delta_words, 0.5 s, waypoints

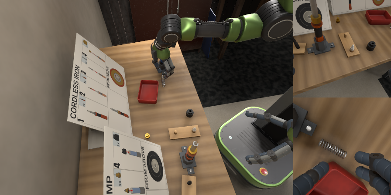R 26 603 531, 9 97 -20, 67 -21 -72, 36, tips 0 -27 146, 12 26 147, -12 26 147. L 274 515 179, -79 57 23, 28 0 96, 126, tips 0 75 145, 12 -74 147, -12 -74 147. Camera 682, -7 84 54, 100 9 0

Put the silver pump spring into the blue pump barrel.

R left 2 down 25 away 8 tipaway 17 ccw 34 tipleft 4 open 1t500500500i500500500m500501500 L right 0 tipaway 0
